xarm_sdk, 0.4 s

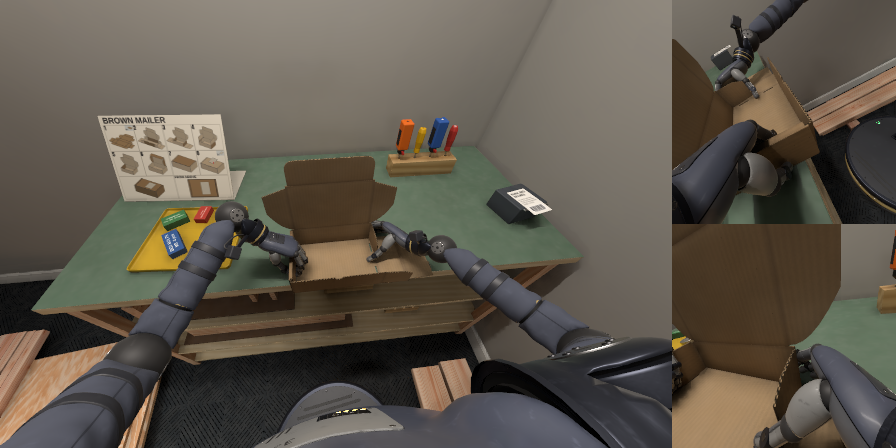R 518 -210 900, 14 77 -62, 99 -5 16, 96, tips 20 -10 123, 21 102 125, 4 107 126, -13 106 122, -26 97 105. L 465 37 903, -22 1 -97, 11 99 -2, 6, tips 17 -48 120, 21 -68 125, 4 -69 124, -12 -69 121, -27 -77 109. Base. Head -13 49. Camera 122 -17 1475, 65 -15 -75, -23 -97 0
right.set_servo_cartesian([517.7, -210.1, 900.2, 165.5, -50.1, 98.1])
right.set_gripper_position(850)
right.move_thumb(19.7, -10.4, 122.7)
right.move_index(20.9, 102.4, 125.2)
right.move_middle(3.8, 106.6, 125.5)
right.move_ring(-12.8, 105.8, 122.4)
right.move_little(-26.0, 96.6, 105.3)
left.set_servo_cartesian([465.4, 37.3, 903.1, -178.9, -12.8, 173.5])
left.set_gripper_position(50)
left.move_thumb(16.6, -47.7, 120.4)
left.move_index(21.1, -68.1, 125.1)
left.move_middle(3.7, -68.6, 124.3)
left.move_ring(-12.5, -68.6, 121.4)
left.move_little(-27.1, -76.8, 109.2)
base.move(0.0, 0.0, 0.0)
head.move(-13.4, 48.7)

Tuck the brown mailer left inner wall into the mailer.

right.set_servo_cartesian([515.5, -210.2, 882.8, 169.3, -50.4, 95.5])
right.set_gripper_position(833)
right.move_thumb(9.0, -7.2, 122.7)
right.move_index(21.0, 97.6, 126.8)
right.move_middle(3.9, 106.3, 125.9)
right.move_ring(-21.8, 103.4, 122.4)
right.move_little(-28.6, 90.1, 107.7)
left.set_servo_cartesian([468.2, 39.4, 894.1, -178.7, -23.5, 173.4])
left.set_gripper_position(0)
left.move_thumb(15.6, -49.7, 119.4)
left.move_index(21.1, -65.3, 125.1)
left.move_middle(4.7, -68.1, 124.3)
left.move_ring(-12.4, -67.1, 121.1)
left.move_little(-27.1, -76.6, 109.2)
head.move(-13.3, 48.7)
